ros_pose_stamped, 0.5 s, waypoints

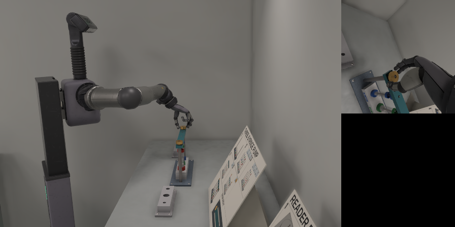R 473 -248 189, -2 -13 -99, 99 -16 0, 33, tips 13 16 104, 20 62 105, 5 62 105, -9 34 55. Base. Camera -210 -1712 604, 38 90 -21, 92 -40 -4
pose: {position: {x: 0.4732, y: -0.2478, z: 0.1888}, orientation: {x: 0.761, y: 0.645, z: -0.051, w: 0.043}}
gripper: {position: 0.0331}
thumb: {thumb_x: 0.0126, thumb_y: 0.0163, thumb_z: 0.1045}
index: {index_x: 0.0198, index_y: 0.0622, index_z: 0.1051}
middle: {middle_x: 0.0050, middle_y: 0.0619, middle_z: 0.1049}
ring: {ring_x: -0.0086, ring_y: 0.0341, ring_z: 0.0550}
base: {forward: 0.0000, left: 0.0000, turn_left: 0.000}

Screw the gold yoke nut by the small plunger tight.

pose: {position: {x: 0.4734, y: -0.2463, z: 0.1882}, orientation: {x: 0.747, y: 0.634, z: -0.153, w: 0.130}}
gripper: {position: 0.0333}
thumb: {thumb_x: 0.0120, thumb_y: 0.0156, thumb_z: 0.1045}
index: {index_x: 0.0198, index_y: 0.0623, index_z: 0.1051}
ring: {ring_x: -0.0086, ring_y: 0.0337, ring_z: 0.0544}
base: {forward: -0.0001, left: 0.0000, turn_left: 0.000}
